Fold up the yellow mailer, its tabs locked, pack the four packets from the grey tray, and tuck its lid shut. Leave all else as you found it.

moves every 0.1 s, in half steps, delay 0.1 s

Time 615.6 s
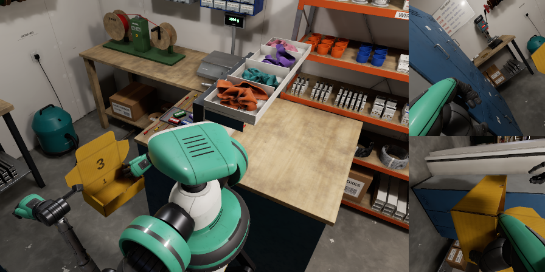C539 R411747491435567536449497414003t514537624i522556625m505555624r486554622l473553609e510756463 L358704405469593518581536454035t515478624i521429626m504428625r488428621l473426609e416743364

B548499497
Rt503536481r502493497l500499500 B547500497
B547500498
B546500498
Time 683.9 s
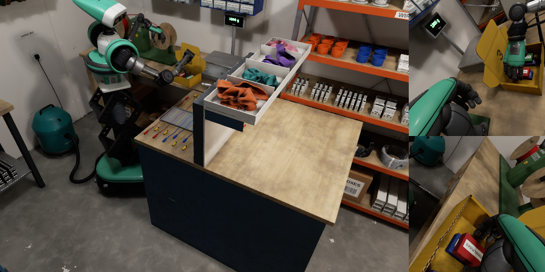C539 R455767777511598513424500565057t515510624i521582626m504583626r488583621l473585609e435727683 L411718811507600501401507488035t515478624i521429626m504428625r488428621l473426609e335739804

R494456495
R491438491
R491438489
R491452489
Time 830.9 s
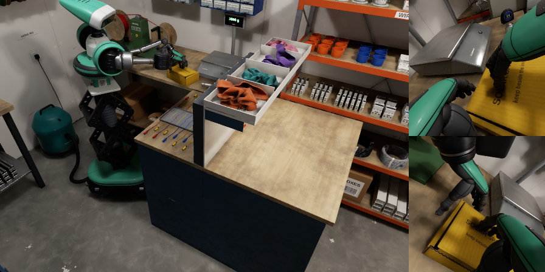C539 R443758775498600498569502572093t515494624i521600625m504604624r487601622l473597606e435692674 L448763800501597474400500497096t515513623i521394624m504394626r487394622l472397603e345732789

R493512491i500500501m500491501
R493512491i500501500m500490501
R495512493
Rm500491502
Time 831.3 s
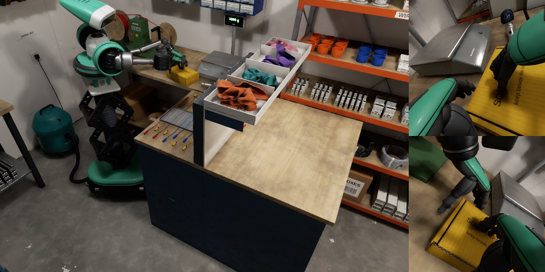C539 R442759774498600498569502572091t515494624i521600625m504601624r487601622l473598606e435693673 L448763800501597474400500497096t515513623i521394624m504394626r487394622l472397603e345732789

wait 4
Rm500495501
hold
hold
hold
Rm501496500
hold
hold
hold
Rm500497501
hold
hold
R498506498
Rm500497501
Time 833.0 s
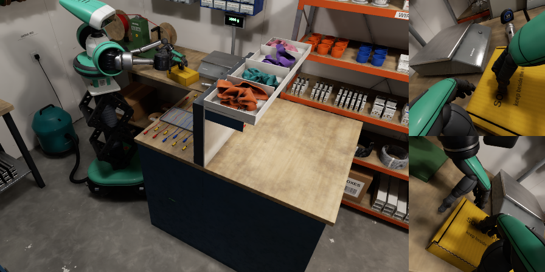C539 R442759774498600498569502572091t515494624i521600625m504600625r487601622l473598606e435693673 L448763800501597474400500497096t515513623i521394624m504394626r487394622l472397603e345732789

hold
R498506498
hold
Rm500497501
hold
hold
hold
hold
hold
Rm500498500
hold
hold
Rm500498501
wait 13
Rm501498501
hold
hold
hold
hold
hold
hold
Rm500498500
hold
hold
hold
hold
hold
Rm500498501
hold
hold
hold
hold
hold
hold
hold
hold
R500498498 L502498502
R498490496498500500500e502486498 L501494506
R495482489500500498500 L503484506
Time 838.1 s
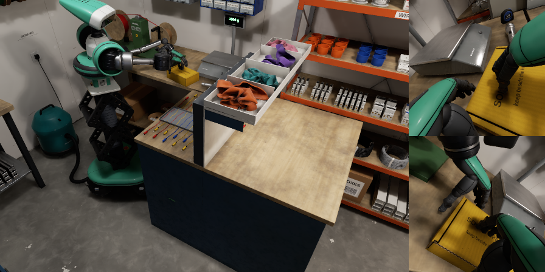C539 R442759773498600498569503572091t515494624i521600625m504599626r487601622l473598605e435692673 L448763801501597474400500497096t515513623i521394624m504394626r487394622l472397603e345731789

R490478481504500498500m500501500 L501472506
R484482464507498495500 L498458500
R479492451507498493500 L491450493
R477502449507498493500 L472446479
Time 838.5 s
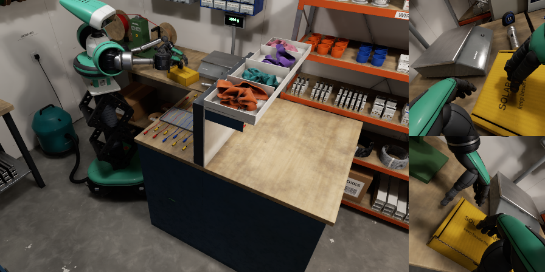C539 R440755768501600501569498573091t515494624i521600625m504599626r487601622l473598605e437691665 L448756801501597474400501497096t515513623i521394624m504394626r487394622l472397603e346730791

R480508458507500495500 L454448465
R487514474504500496500 L437450453
R493520489 L429454450e449522509
R498522498 L438464457
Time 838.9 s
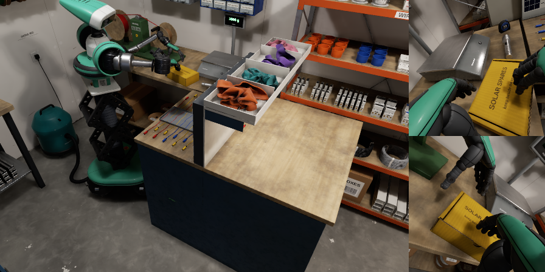C539 R436757761505600505568493573091t515494624i521600625m504599626r487601622l473598605e437693658 L437745794502597475400501497096t515513623i521394624m504394626r487394622l472397603e336735792

R500520500 L457476469498502502500
R500518500 L480488484
R500512500 L495496493
hold
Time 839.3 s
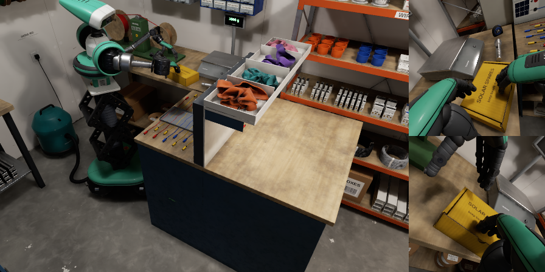C539 R436761761505600505568493573091t515494624i521600625m504599625r487601622l473598605e436694659 L430741788501597474400501497096t515513623i521394624m504394626r487394622l472397603e333736793

Rm500501500
Rm500501500
hold
hold
Rm500502500
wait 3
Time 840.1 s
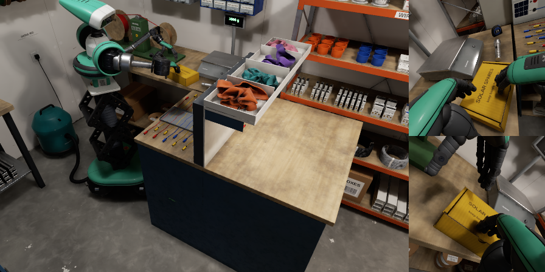C539 R436761760506600506568492573091t515494624i521600625m504600625r487601622l473599605e436695659 L430741788501597474400500498096t515513623i521394624m504394626r487394622l472397603e333736793

hold
Rm501502501
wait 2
R502500500t500497500i500502500m501505501r500503500l499504498
R502494500t500494499i500506499m501509500r500506500l499506497
R502482498m500509500
R503468494m500503499e503480490
R504452482m499499500e504470478
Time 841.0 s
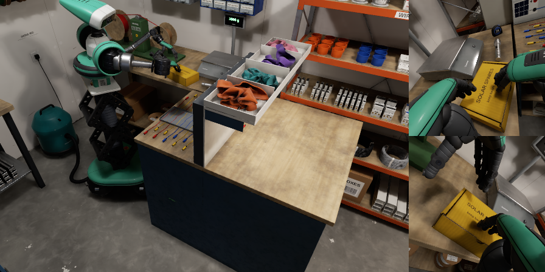C539 R437757760505600505568493573096t515488623i521606624m505609625r487606622l472604602e437692658 L430741788501597474400500497096t515513623i521394624m504394626r487394622l472397603e333736793

R507440471m499497500e504466466
R512432461e503464456
R514432459m500499500
R512446467
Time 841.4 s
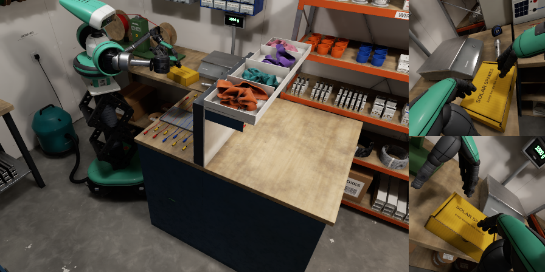C539 R439744753505600505568493573096t515488623i521606624m504606625r487606622l472604602e437685649 L430741788501597474400500498096t515513623i521394624m504394626r487394622l472397603e333737793

R508462479
R503482490
hold
hold
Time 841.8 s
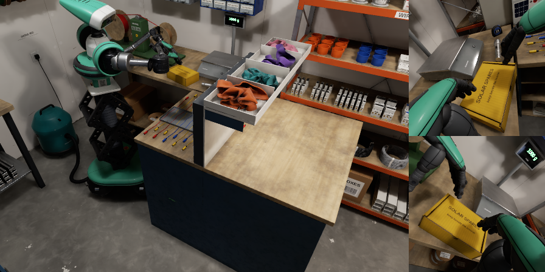C539 R440739750505600505568493573096t515488623i521606624m504606625r487606622l472604602e437683645 L430741788501597474400500497096t515513623i521394624m504394626r487394622l472397603e333736793

hold
hold
hold
hold
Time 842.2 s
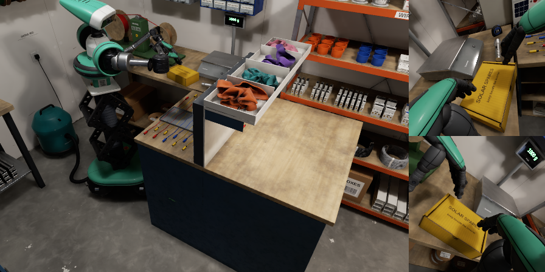C539 R440739750505600505568493573096t515488623i521606624m504606625r487606622l472604602e437683645 L430741788501597474400500497096t515513623i521394624m504394626r487394622l472397603e333736793

hold
hold
hold
hold
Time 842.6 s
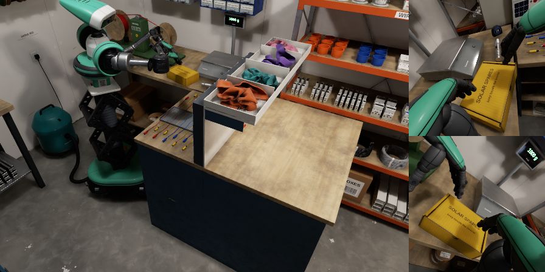C539 R440739750505600505568493573096t515488623i521606624m504606625r487606622l472604602e437683645 L430741788501597474400500497096t515513623i521394624m504394626r487394622l472397603e333736793

hold
hold
hold
hold
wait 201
done
